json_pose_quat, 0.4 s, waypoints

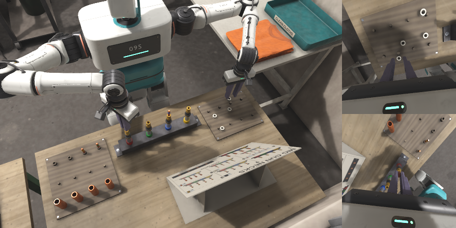R 369 -123 176, 0 0 -100, -87 -50 0, 9. L 308 402 45, 0 0 -100, -8 -100 0, 30. Base. Camera 831 -149 991, -47 22 -85, 37 93 3
{"right": {"position": [0.369, -0.123, 0.176], "rotation": [0.000, -0.865, 0.502, 0.001], "gripper": 0.009}, "left": {"position": [0.308, 0.402, 0.045], "rotation": [0.002, 0.999, -0.040, 0.000], "gripper": 0.030}, "base": [0.000, 0.000, 0.000]}

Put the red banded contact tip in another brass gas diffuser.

{"right": {"position": [0.369, -0.123, 0.162], "rotation": [0.001, -0.865, 0.501, 0.000], "gripper": 0.000}, "left": {"position": [0.309, 0.402, 0.045]}}
